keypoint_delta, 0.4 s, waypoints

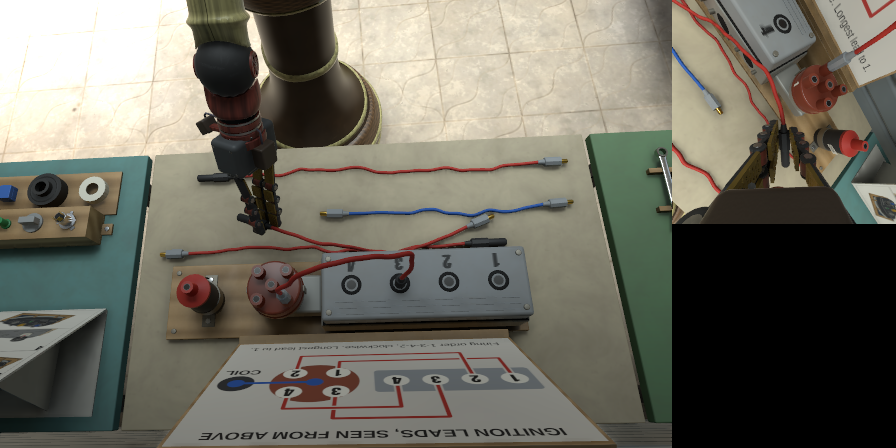R -178 758 285, 2 88 -48, -51 -40 -76, 17. Camera 882, -6 94 34, 100 7 0

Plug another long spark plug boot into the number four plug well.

R561471520503453427510465463
